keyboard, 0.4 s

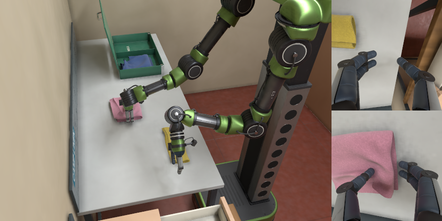R -200 1124 1284, -4 98 18, 23 18 -96, 54, tips 0 -36 146, 12 34 147, -12 35 146. L 60 1056 868, 2 99 -12, 20 -12 -97, 45, tips 0 32 146, 12 -31 147, -12 -31 147. Base. Camera 1953, 0 65 76, 100 -1 0

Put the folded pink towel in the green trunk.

R> f7 w1
